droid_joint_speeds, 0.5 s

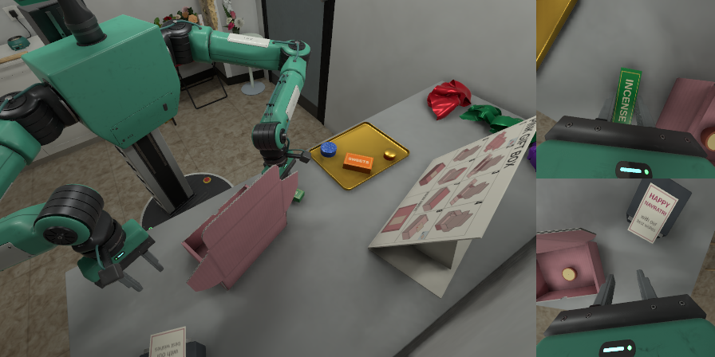R joints 79 56 -67 109 -100 98 -129, 585 -302 180, 18 0 -98, -2 -100 -1, 41. L joints 78 34 -88 101 67 -84 76, 613 128 32, 21 3 -98, 13 -99 0, 34. Torso joints 549. Base. Camera 933 -253 695, -46 44 -77, 77 63 -9

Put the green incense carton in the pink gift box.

[0.00, 0.00, 0.00, 0.00, 0.00, 0.00, 0.00, 0.63, 0.17, -0.35, 0.09, -0.05, 0.16, -0.20, 0.06, 0.73, 0.003, 0.000, 0.000, 0.000]
